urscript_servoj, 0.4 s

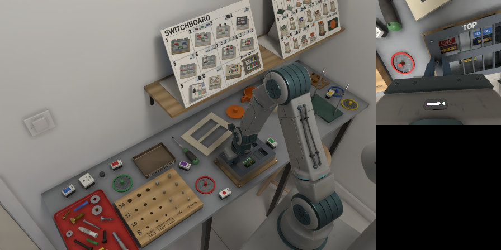R joints 16 32 -1 135 13 1 -9, 438 -113 74, 20 -6 -98, -34 -94 -1, 17. Torso joints 552. Base. Camera 13 599 1182, 47 -48 -74, -72 -70 0
servoj([0.2806, 0.5553, -0.0093, 2.3582, 0.2203, 0.0198, -0.1643])
rq_move(216)
set_torso([0.552])
set_base([0.000, 0.000, 0.0000])

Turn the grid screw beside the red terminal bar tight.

servoj([0.2239, 0.5584, -0.0687, 2.3121, 0.2177, 0.1392, -0.1502])
set_base([0.000, 0.000, 0.0004])
